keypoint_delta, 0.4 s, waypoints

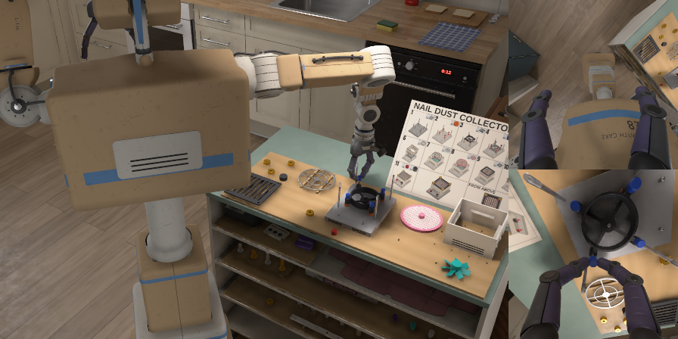R 316 1053 1500, 0 100 -1, -80 -1 -60, 9, tips 0 -13 145, 0 13 146. L -387 589 1435, 0 100 0, 97 0 23, 126, tips 0 75 146, 0 -74 147. Base. Camera 1148, -1 56 83, 100 2 0

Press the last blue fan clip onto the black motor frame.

R500511499493500495508500506t500504499i500493498 L500500500 B500500500
